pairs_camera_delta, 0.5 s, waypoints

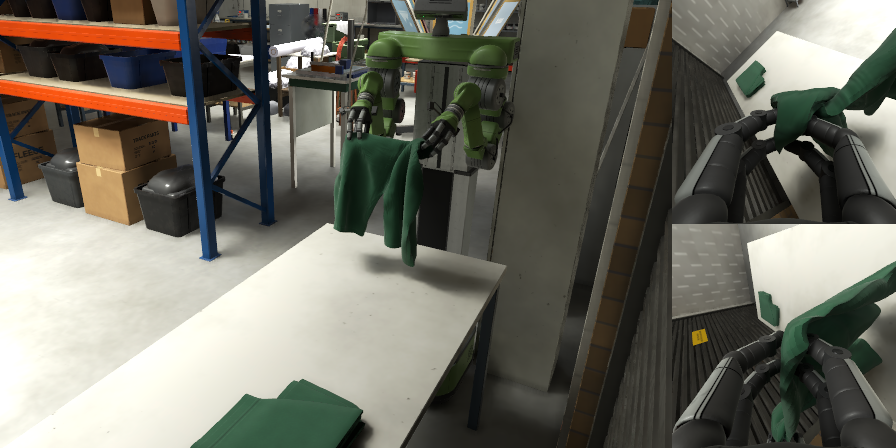R 66 -292 1843, -23 85 -48, 27 53 80, 0, tips 19 -4 148, 18 11 148, -18 8 148, -18 -8 148. L 287 -232 1724, -58 77 -28, -35 8 93, 1, tips 18 10 144, 18 -7 144, -18 -9 144, -18 6 142. Base. Camera 1702, 1 -91 -41

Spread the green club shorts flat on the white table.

R: position x=+0 y=+18 z=+8 rotation rx=-0.1 ry=-0.1 rz=+0.0 thumb thumb_x=-1 thumb_y=+32 thumb_z=-22 index index_x=+0 index_y=-46 index_z=-33 middle middle_x=+0 middle_y=-44 middle_z=-34 ring ring_x=+0 ring_y=+43 ring_z=-33 | L: position x=+0 y=+18 z=+8 rotation rx=+0.1 ry=-0.1 rz=+0.1 grip=-1 thumb thumb_x=+0 thumb_y=-24 thumb_z=-14 index index_x=+0 index_y=+33 index_z=-23 middle middle_x=+0 middle_y=+34 middle_z=-23 ring ring_x=+0 ring_y=-31 ring_z=-20 | base forward=+0 left=+0 turn_left=+0.0
